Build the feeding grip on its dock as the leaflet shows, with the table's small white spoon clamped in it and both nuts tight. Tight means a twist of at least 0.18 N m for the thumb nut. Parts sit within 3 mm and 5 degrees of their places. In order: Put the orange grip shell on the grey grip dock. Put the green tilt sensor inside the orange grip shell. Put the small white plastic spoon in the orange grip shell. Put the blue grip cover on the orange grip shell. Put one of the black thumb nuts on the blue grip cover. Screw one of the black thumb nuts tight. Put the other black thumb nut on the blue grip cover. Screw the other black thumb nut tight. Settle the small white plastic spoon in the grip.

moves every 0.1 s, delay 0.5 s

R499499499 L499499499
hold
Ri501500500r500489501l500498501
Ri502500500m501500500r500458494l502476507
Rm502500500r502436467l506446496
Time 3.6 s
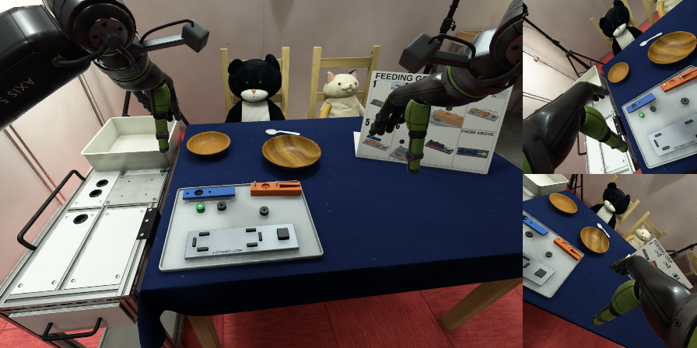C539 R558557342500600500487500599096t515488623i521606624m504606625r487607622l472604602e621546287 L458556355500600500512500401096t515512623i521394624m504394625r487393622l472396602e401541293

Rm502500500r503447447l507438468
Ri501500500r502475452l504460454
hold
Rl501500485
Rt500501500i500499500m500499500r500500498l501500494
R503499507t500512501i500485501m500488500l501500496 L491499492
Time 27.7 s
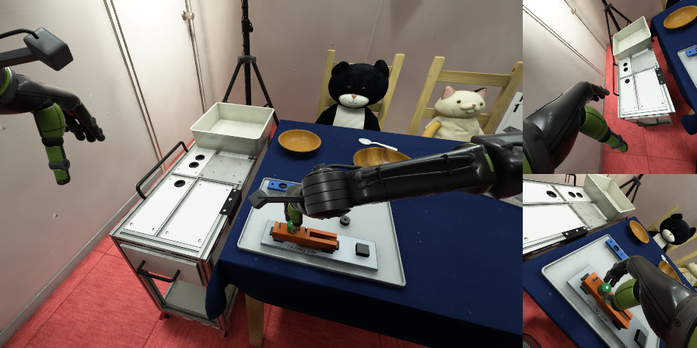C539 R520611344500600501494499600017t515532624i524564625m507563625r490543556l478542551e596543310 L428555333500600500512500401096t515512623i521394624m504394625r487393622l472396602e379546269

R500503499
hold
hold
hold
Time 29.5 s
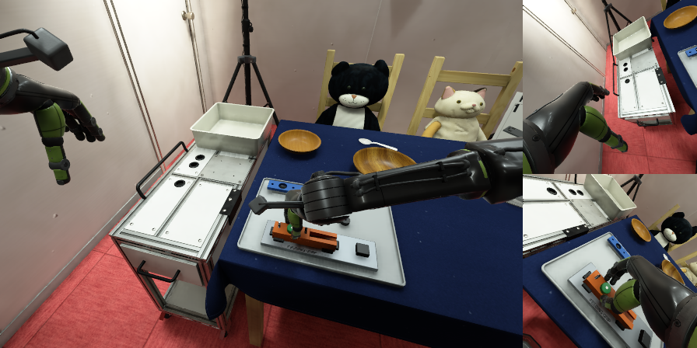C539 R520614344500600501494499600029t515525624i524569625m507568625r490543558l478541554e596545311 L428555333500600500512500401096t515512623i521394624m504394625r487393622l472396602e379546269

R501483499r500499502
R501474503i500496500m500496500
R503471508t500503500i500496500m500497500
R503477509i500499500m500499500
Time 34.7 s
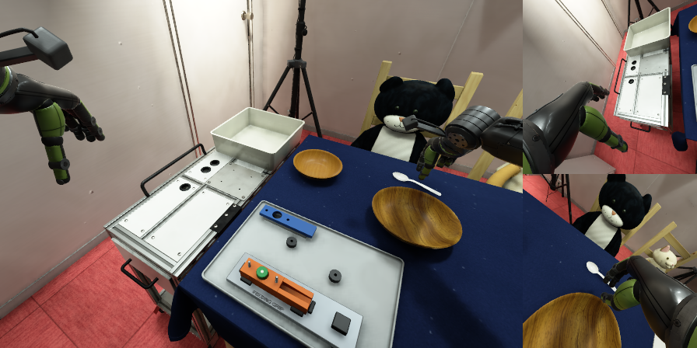C539 R615603383502600503552496585017t515531625i524563625m506563626r490540566l479539559e622547286 L428555333500600500512500401096t515512623i521394624m504394625r487393622l472396602e378546269

hold
R499499499
hold
R497500501501501499500
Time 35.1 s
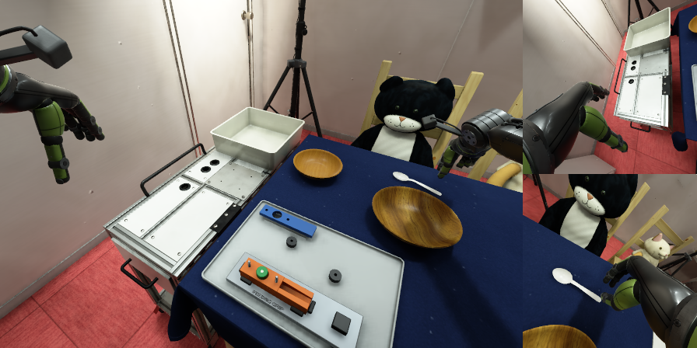C539 R633610390503600504563495577017t515531625i524563625m506563626r490540566l479539559e617550292 L428555333500600500512500401096t515512623i521394624m504394625r487393622l472396602e378546269

R485504506504502496500
R474509511507502493500
R473512515506502495500
R479513515502501498500
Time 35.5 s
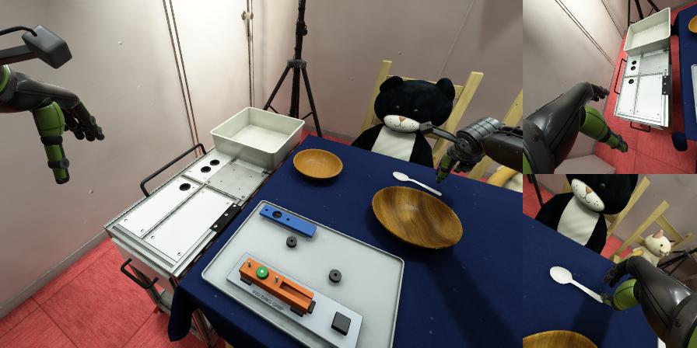C539 R634613390504600504565494576017t515531625i524563625m506563626r490540566l479539559e617551293 L428555333500600500512500401096t515512623i521394624m504394625r487393622l472396602e378546269

R489514509
R496513503
R500510499
R500507498
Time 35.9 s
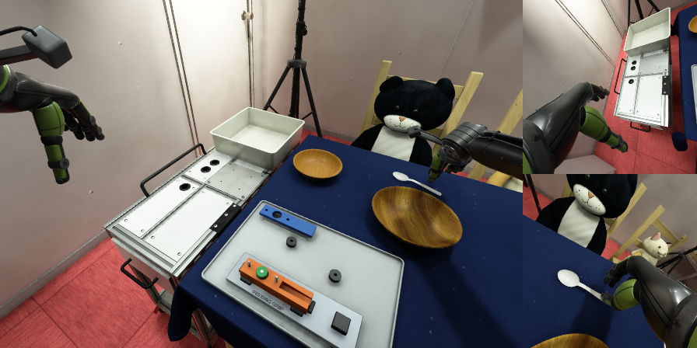C539 R628615393509599510566487574017t515531625i524563625m506563626r490540566l479539559e615552295 L428555333500600500512500401096t515512623i521394624m504394625r487393622l472396602e378546269

R500503499
hold
hold
hold
